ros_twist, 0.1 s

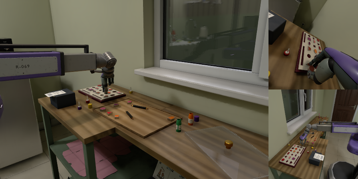R 640 344 70, 1 3 -100, 19 98 3, 18, tips 15 30 122, 24 62 123, 6 64 123, -9 30 75, -18 32 67. Base. Camera 307 -787 429, 40 87 -29, 90 -43 -3

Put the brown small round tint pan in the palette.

twist: {linear: {x: -0.010, y: 0.177, z: -0.034}, angular: {x: 0.00, y: 0.00, z: 0.12}}
gripper: {position: 0.015}
thumb: {thumb_x: 0.000, thumb_y: 0.000, thumb_z: 0.000}
index: {index_x: 0.000, index_y: 0.000, index_z: 0.000}
middle: {middle_x: 0.000, middle_y: 0.000, middle_z: 0.000}
ring: {ring_x: 0.000, ring_y: 0.000, ring_z: 0.000}
little: {little_x: 0.000, little_y: 0.000, little_z: 0.000}
cmd_vel: {linear: {x: 0.000, y: 0.000}, angular: {z: 0.00}}
